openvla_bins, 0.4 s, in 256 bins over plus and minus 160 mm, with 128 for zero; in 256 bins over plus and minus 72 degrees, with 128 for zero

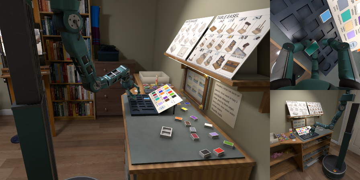R -6 47 1297, 47 80 38, 52 10 -85, 34, tips 0 -22 152, 26 15 152, -20 12 154. Base. Camera 1361, 3 -95 -32

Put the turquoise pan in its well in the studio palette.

129 139 132 124 129 129 34 128 128 128 128 128 128 128 128 128 128 128 128
